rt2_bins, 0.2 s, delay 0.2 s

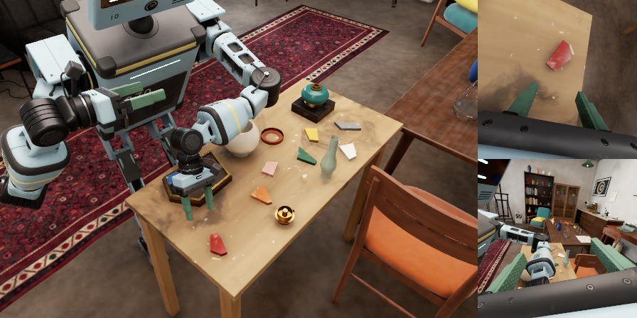R 470 -167 1260, 4 100 -7, 94 -2 34, 110. L 522 -104 856, 43 -17 -89, 9 -97 23, 65. Base. Camera 1126 -442 1725, -56 45 -70, 62 78 0

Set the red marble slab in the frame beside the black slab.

0 128 128 128 128 128 128 0 153 124 119 147 137 101 104 128 128 128
